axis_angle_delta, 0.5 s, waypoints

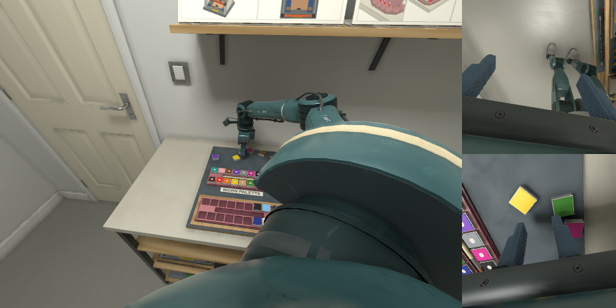R 428 -596 59, 0 1 -100, 51 -86 -1, 35. L 347 350 357, 0 0 -100, 0 -100 0, 110. Base. Head -52 41. Camera 82 -66 589, 47 -59 -66, -78 -62 0

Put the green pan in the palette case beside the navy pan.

right position: 2.6 -2.6 -0.2; rotation: -0.75 -0.66 -0.03 0.5
left position: 0.0 0.0 0.0
base: 0.0 0.0 0.0
